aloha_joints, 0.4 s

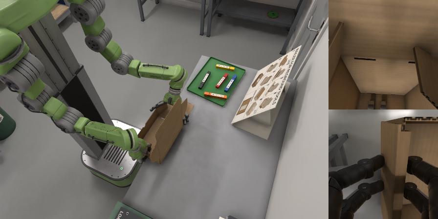R joints -3 -16 40 79 145 127 52, 443 -137 832, 0 17 -98, 3 98 17, 4, tips 19 -4 141, 18 16 142, -18 15 142, -18 -5 142. L joints 7 -3 23 77 75 -125 -139, 462 114 817, -3 -52 -86, 100 -2 -2, 126, tips 18 101 127, 18 -102 129, -18 -102 129, -18 100 130. Torso joints 762. Base. Camera 816 -459 1900, -31 47 -83, 90 44 -9
[0.117, -0.053, 0.398, 1.341, 1.313, -2.187, -2.425, 1.00, 0.018, 0.101, 0.127, 0.018, -0.102, 0.129, -0.018, -0.102, 0.129, -0.018, 0.100, 0.130, -0.047, -0.281, 0.699, 1.376, 2.531, 2.220, 0.899, 0.04, 0.019, -0.004, 0.141, 0.018, 0.016, 0.142, -0.018, 0.015, 0.142, -0.018, -0.005, 0.142, 0.762, 0.000, 0.000, 0.000]

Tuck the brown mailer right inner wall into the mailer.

[0.115, -0.050, 0.396, 1.339, 1.310, -2.186, -2.429, 1.00, 0.018, 0.100, 0.127, 0.018, -0.105, 0.125, -0.018, -0.104, 0.127, -0.018, 0.104, 0.127, -0.034, -0.274, 0.681, 1.367, 2.547, 2.194, 0.897, 0.00, 0.019, 0.005, 0.137, 0.018, 0.001, 0.136, -0.018, 0.001, 0.136, -0.018, 0.014, 0.132, 0.762, 0.000, 0.000, 0.000]
